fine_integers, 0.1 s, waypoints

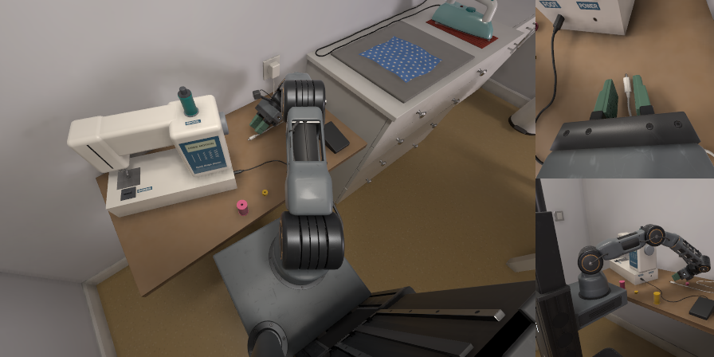R 552 -145 51, -8 81 -58, 100 10 0, 26. Base. Camera -2 132 705, 44 -26 -86, -51 -86 0
55171,-14477,5125,-15513,-17085,-8031,2650,0,0,0

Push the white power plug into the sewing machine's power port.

55203,-14497,5078,-15548,-17084,-8049,2650,1,0,1
